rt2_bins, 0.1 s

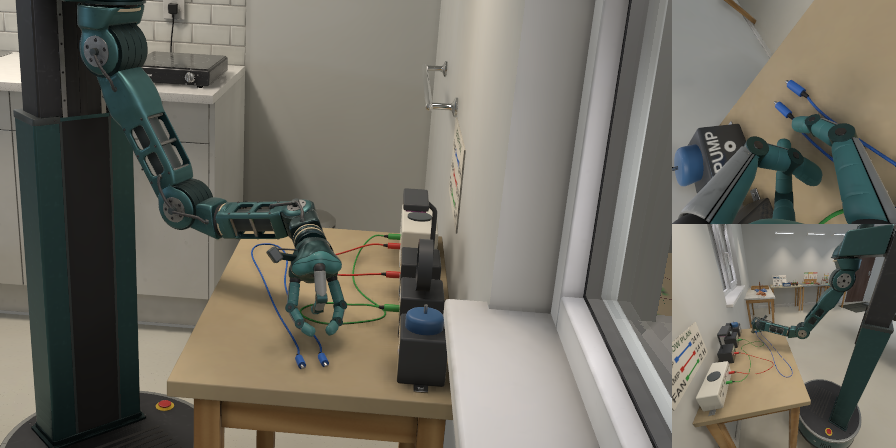R 661 85 810, 60 -31 -74, -66 34 -67, 29, tips 0 29 106, 17 10 152, -17 10 152. Base. Camera 1716 -824 1487, -71 62 -33, 65 76 5

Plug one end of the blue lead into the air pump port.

0 131 125 124 128 128 130 203 128 128 128 128 128 128 128 128 128 128 128 128
